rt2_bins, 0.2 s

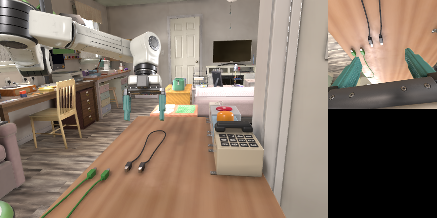R 688 -357 992, -15 -39 -91, 93 -37 1, 94. Base. Camera 583 -979 1171, 25 94 -24, 96 -27 -3

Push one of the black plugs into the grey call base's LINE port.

0 123 124 122 128 118 127 109 128 128 128
